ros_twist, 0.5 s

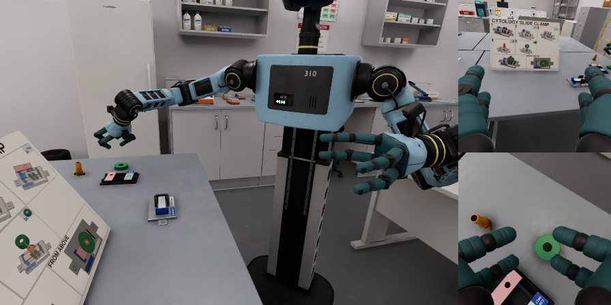R 358 -626 954, -6 -62 -78, -99 14 -3, 35, tips 19 -25 110, 19 25 110, -19 25 110, -19 -26 110. L 483 195 1104, 57 -81 -12, -81 -58 7, 112, tips 19 66 131, 19 -66 131, -19 -66 131, -19 66 131. Base. Camera 949 235 1256, -82 -47 -32, -51 86 3

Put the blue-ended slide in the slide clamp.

right_twist: {linear: {x: -0.008, y: 0.085, z: -0.052}, angular: {x: 0.23, y: -0.07, z: -0.68}}
right_gripper: {position: 0.034}
right_thumb: {thumb_x: 0.000, thumb_y: 0.000, thumb_z: 0.000}
right_index: {index_x: 0.000, index_y: 0.000, index_z: 0.000}
right_middle: {middle_x: 0.000, middle_y: 0.000, middle_z: 0.000}
right_ring: {ring_x: 0.000, ring_y: 0.000, ring_z: 0.000}
left_twist: {linear: {x: 0.000, y: 0.000, z: 0.000}, angular: {x: 0.00, y: 0.00, z: 0.00}}
left_gripper: {position: 0.112}
left_thumb: {thumb_x: 0.000, thumb_y: 0.000, thumb_z: 0.000}
left_index: {index_x: 0.000, index_y: 0.000, index_z: 0.000}
left_middle: {middle_x: 0.000, middle_y: 0.000, middle_z: 0.000}
left_ring: {ring_x: 0.000, ring_y: 0.000, ring_z: 0.000}
cmd_vel: {linear: {x: 0.000, y: 0.000}, angular: {z: 0.000}}
